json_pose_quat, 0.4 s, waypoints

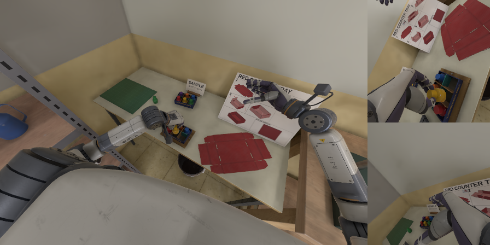R 572 -81 346, 3 96 -29, 100 -1 8, 96, tips 15 -12 123, 21 106 124, 4 106 125, -13 107 122, -28 104 102. L 452 200 112, 18 20 -96, -78 63 -1, 16, tips 15 -30 124, 24 -60 125, 6 -62 125, -10 -43 56, -22 -42 51. Base. Camera 118 25 673, 54 20 -81, 35 -94 0
{"right": {"position": [0.572, -0.081, 0.346], "rotation": [0.398, -0.551, -0.582, -0.446], "gripper": 0.096, "thumb": [0.015, -0.012, 0.123], "index": [0.021, 0.106, 0.124], "middle": [0.004, 0.106, 0.125], "ring": [-0.013, 0.107, 0.122], "little": [-0.028, 0.104, 0.102]}, "left": {"position": [0.452, 0.200, 0.112], "rotation": [0.124, -0.427, 0.894, 0.053], "gripper": 0.016, "thumb": [0.015, -0.030, 0.124], "index": [0.024, -0.060, 0.125], "middle": [0.006, -0.062, 0.125], "ring": [-0.010, -0.043, 0.056], "little": [-0.022, -0.042, 0.051]}, "base": [0.000, 0.000, 0.000]}

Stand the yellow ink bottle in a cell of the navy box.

{"left": {"position": [0.452, 0.200, 0.105], "rotation": [0.123, -0.427, 0.894, 0.053], "gripper": 0.002, "thumb": [0.016, -0.043, 0.120], "index": [0.023, -0.053, 0.123], "middle": [0.006, -0.056, 0.123], "little": [-0.021, -0.041, 0.051]}}
